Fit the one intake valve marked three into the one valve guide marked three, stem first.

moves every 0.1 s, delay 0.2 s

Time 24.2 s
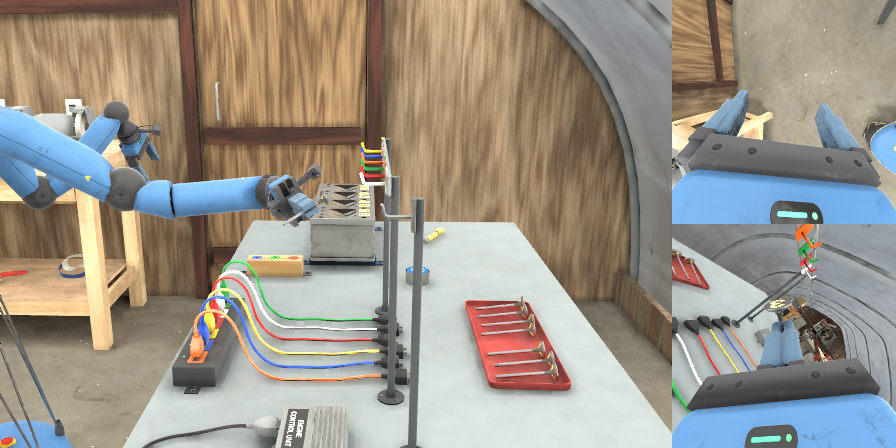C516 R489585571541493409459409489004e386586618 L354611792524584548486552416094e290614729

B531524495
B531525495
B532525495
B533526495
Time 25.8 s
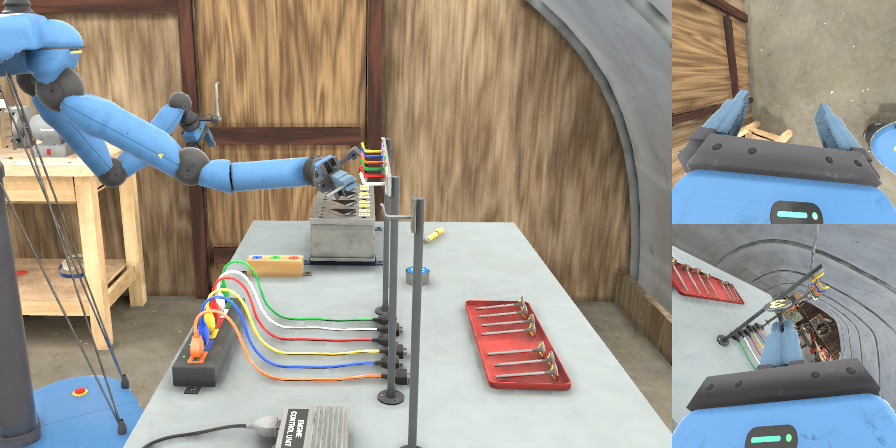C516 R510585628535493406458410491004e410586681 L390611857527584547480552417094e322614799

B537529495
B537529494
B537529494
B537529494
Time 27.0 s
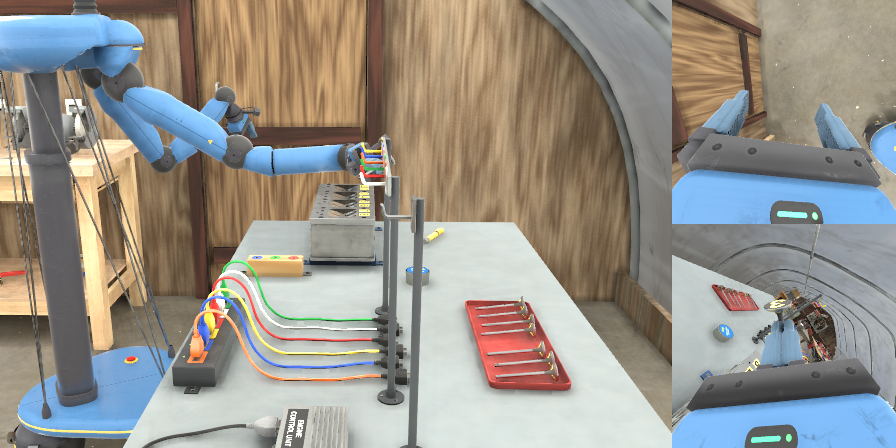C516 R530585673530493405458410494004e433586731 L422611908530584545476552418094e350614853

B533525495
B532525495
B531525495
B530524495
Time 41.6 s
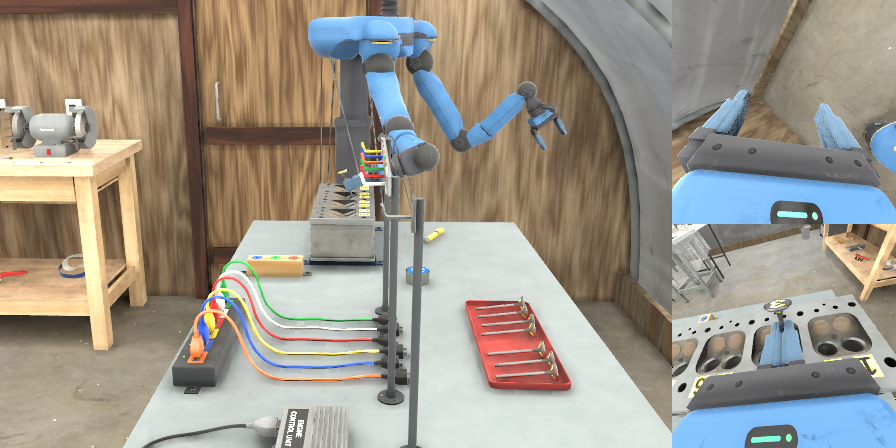C516 R507606709406535504505500600004e551580785 L719611918554584504420552470094e632614941

hold
R500501501
R500502501501500500500
R501503500
R502504500
R502505500
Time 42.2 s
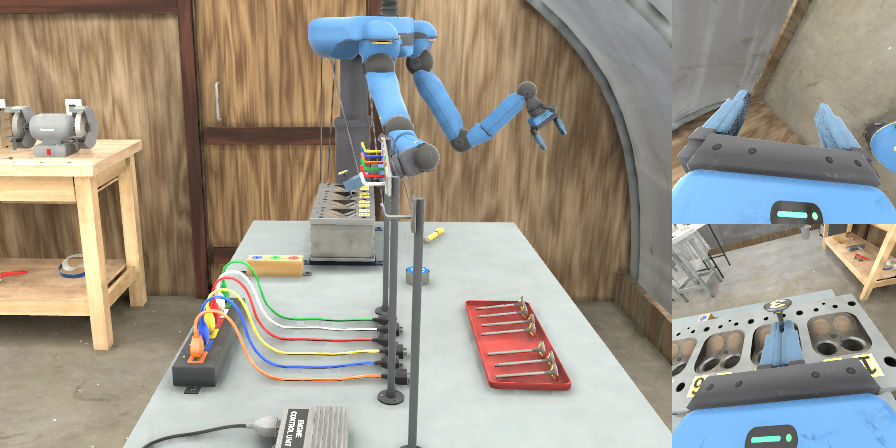C516 R507607709406535505505500600004e551579785 L719611918554584504420552470094e632614941

R502504500
R502504500
R502504500
R501502500
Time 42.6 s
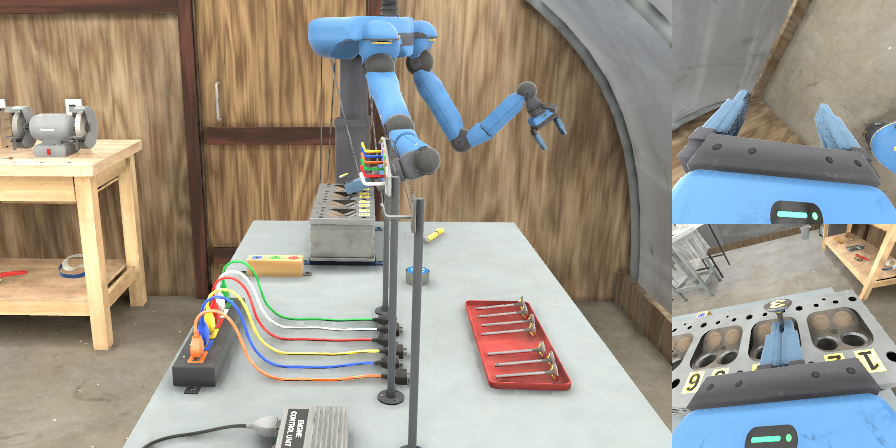C516 R508609709406535505505500600004e552578785 L719611918554584504420552470094e632614941

hold
hold
R500500500500500500510
R500500500500500500509
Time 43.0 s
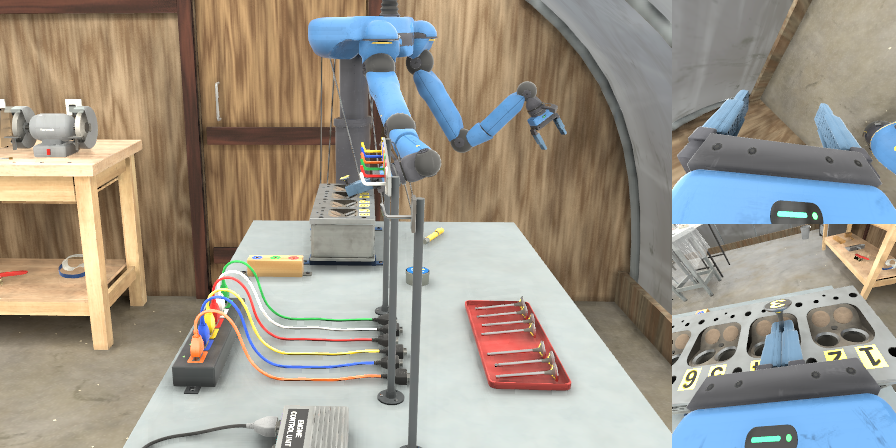C516 R508610709406535505505499600004e552578784 L719611918554584504420552470094e632614941

hold
hold
hold
R503498500
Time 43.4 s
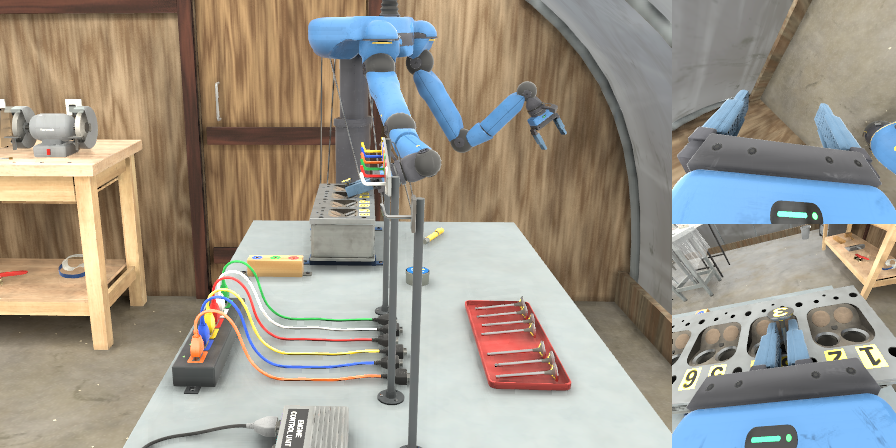C516 R509610709406535505505499600014e552578784 L719611918554584504420552470094e632614941

R506496500
R509495500500499500497
R510494500500500500509
R510494500
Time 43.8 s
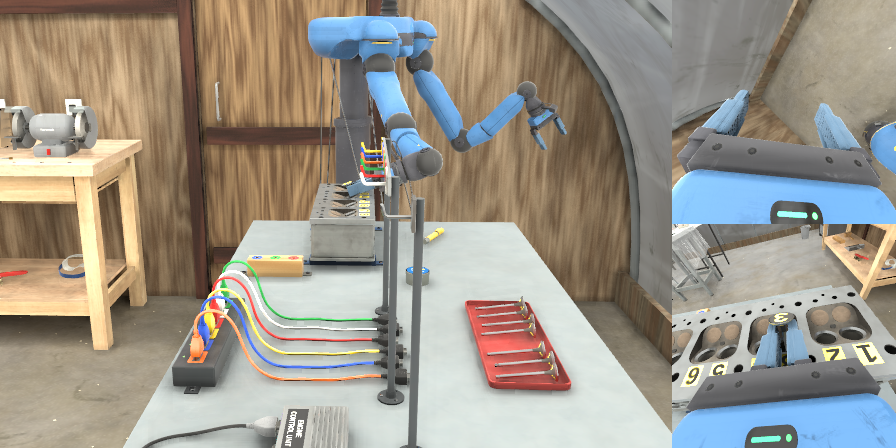C516 R511609709406535504504499600011e553578785 L719611918554584504420552470094e632614941

R510495500
R507497500
R505498500
R503499500
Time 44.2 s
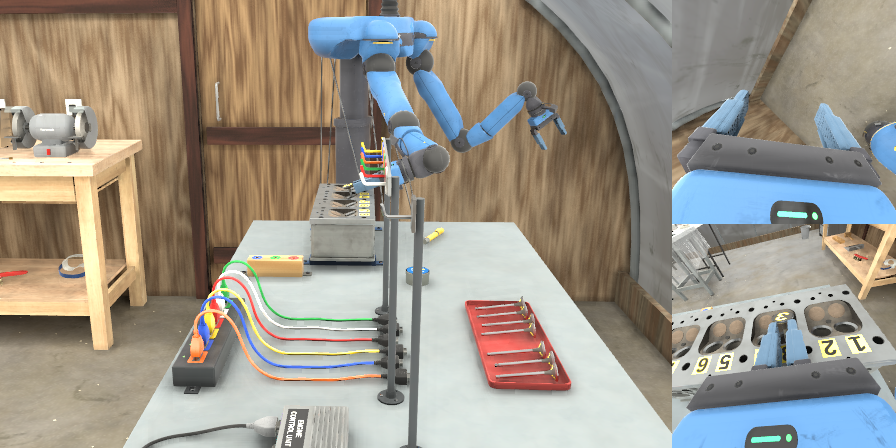C516 R515607709406535505505499600013e555575784 L719611918554584504420552470094e632614941

hold
hold
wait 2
R497501501499499496487
R494501500499499491500
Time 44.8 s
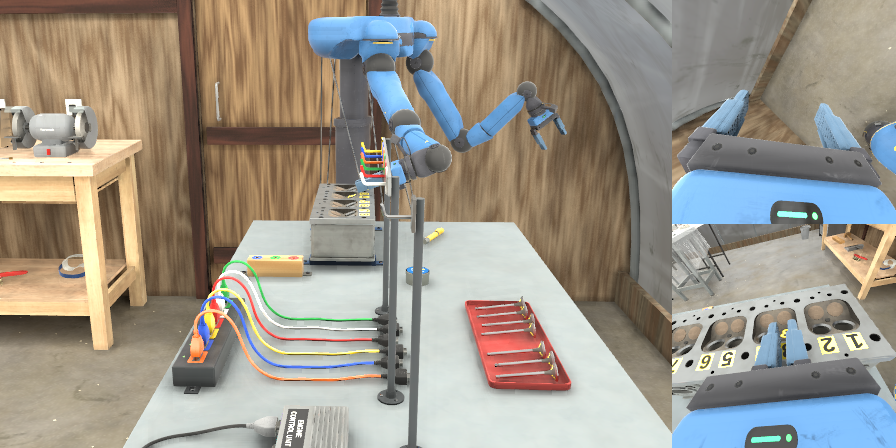C516 R515607709406535505505499600013e556575783 L719611918554584504420552470094e632614941

R493502500499500489500
R493502500499500488500
R494503501500500488500
R494503501500500489500
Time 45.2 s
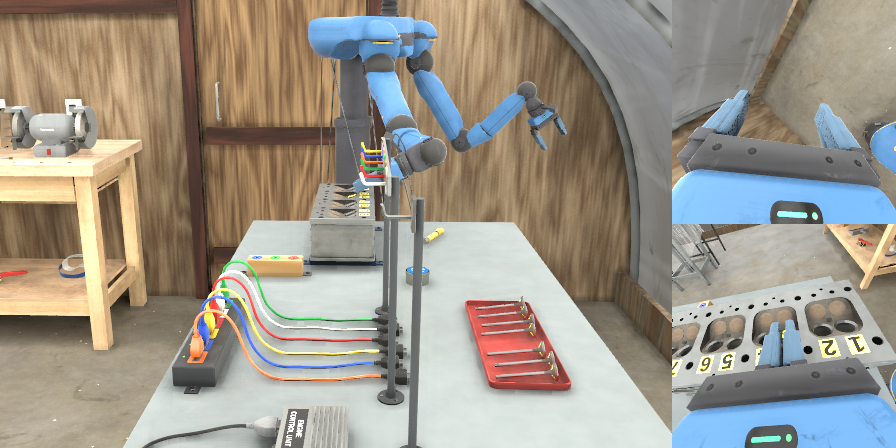C516 R513608709412547504504500600000e552580786 L719611918554584504420552470094e632614941

R495504500499500489500
R496505500499500490500
R497505500500500494500
R499504501
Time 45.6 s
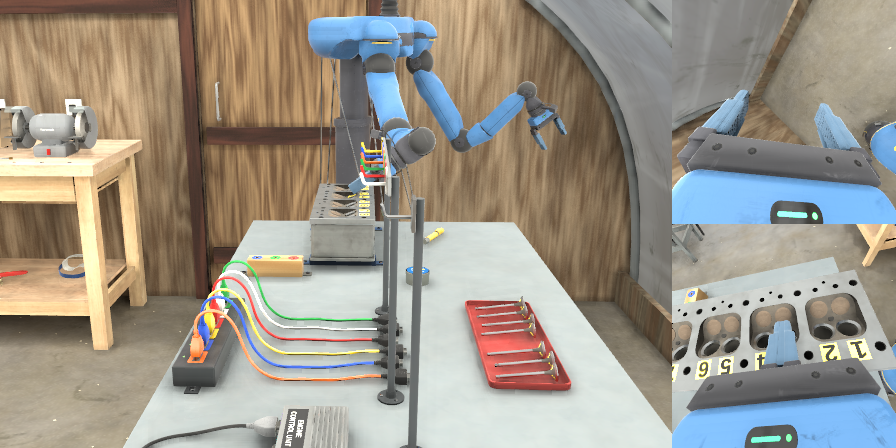C516 R511610709421561503504501600000e548582786 L719611918554584504420552470094e632614941

R501502500500500499500
R501502500
hold
hold
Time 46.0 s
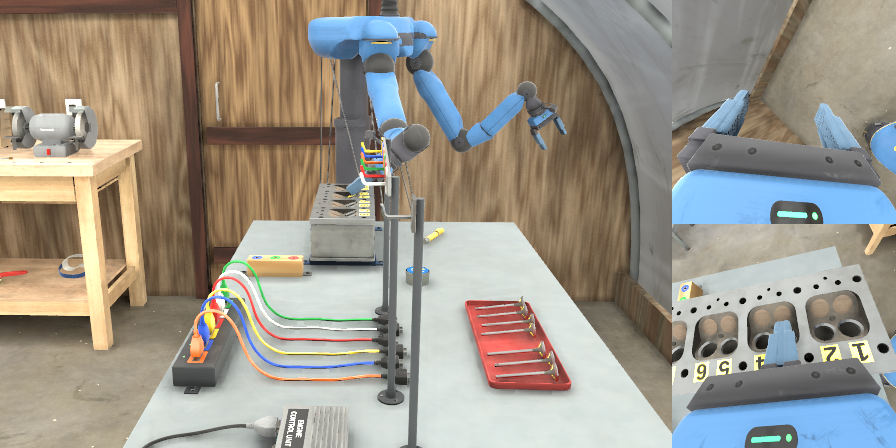C516 R510611709424564503504501600000e548582786 L719611918554584504420552470094e632614941

R499497500
R499491500500500500540
R500481500500500500540
R504474500500500500540
R512471500500500500540
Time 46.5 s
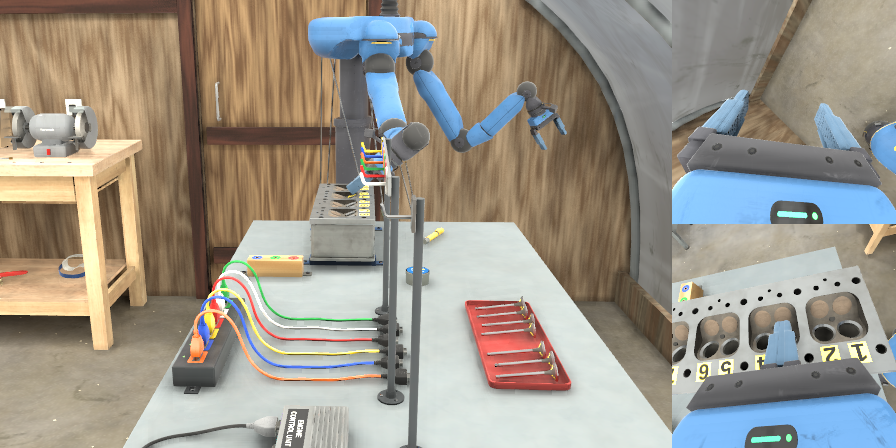C516 R510608709424564503504500600000e548581786 L719611918554584504420552470094e632614941

R518472500500500500540
R518476500500500500540
R515480500500501500540
R511486500500501500540
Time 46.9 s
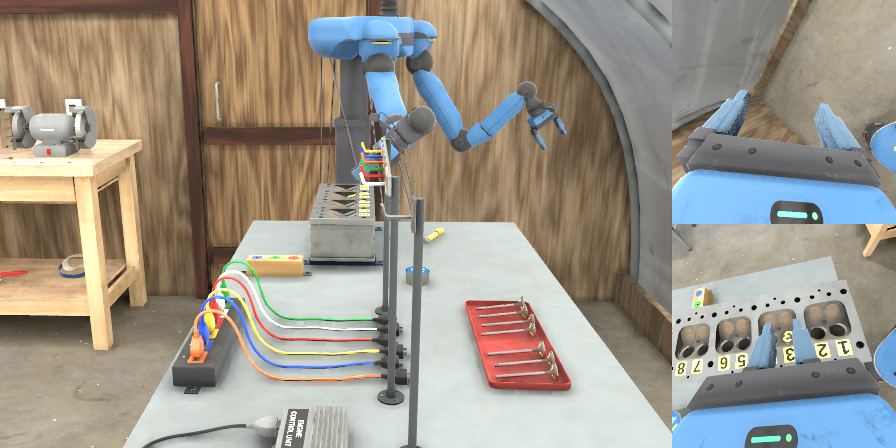C516 R516596709424565503504501600040e551577784 L719611918554584504420552470094e632614941

R507491500500500500532
R503496500
hold
hold
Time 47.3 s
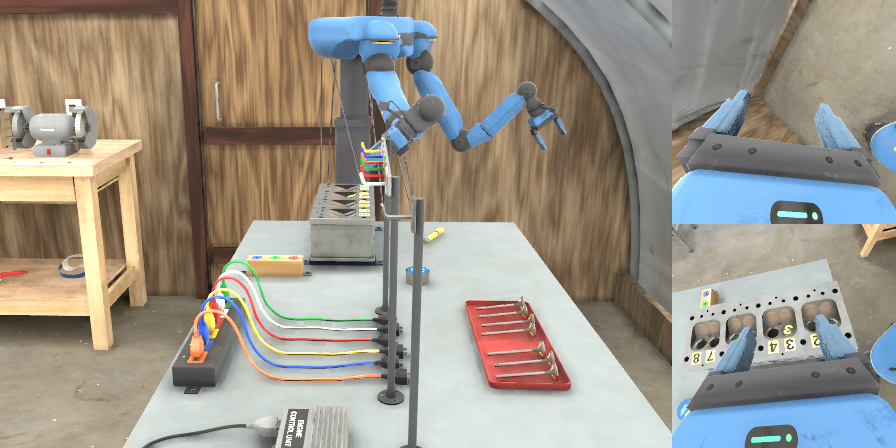C516 R520591709424565503504501600094e553574783 L719611918554584504420552470094e632614941

hold
hold
hold
hold
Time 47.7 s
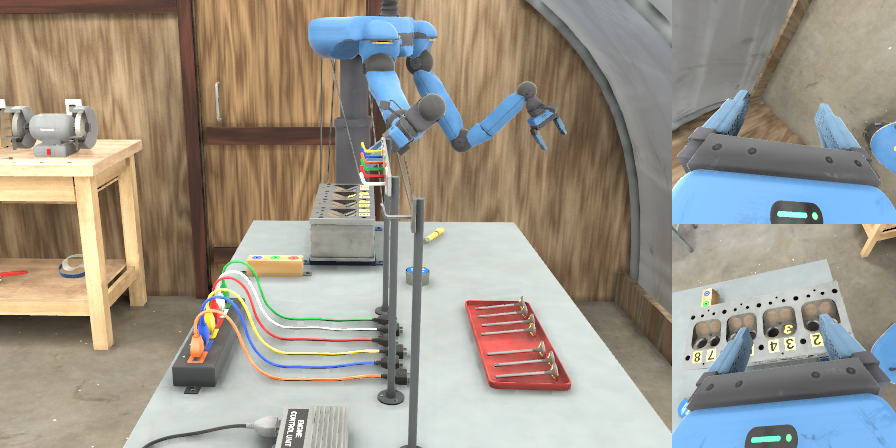C516 R520591709424565503504501600094e553574783 L719611918554584504420552470094e632614941

hold
hold
hold
hold
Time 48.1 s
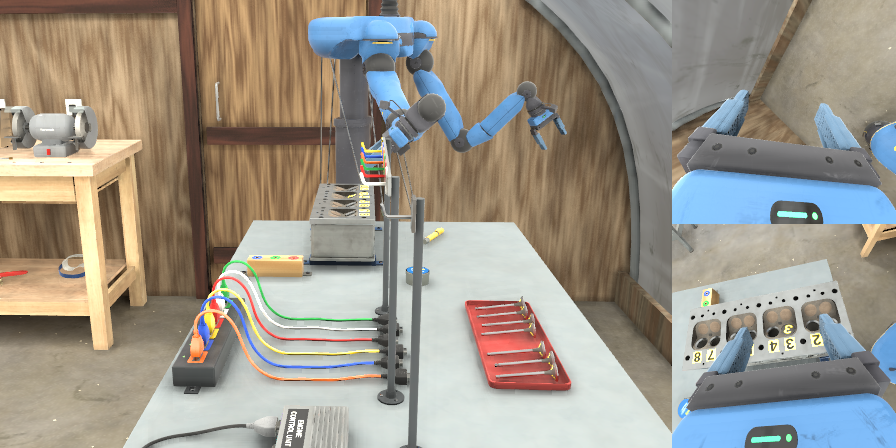C516 R520591709424565503504501600094e553574783 L719611918554584504420552470094e632614941

done
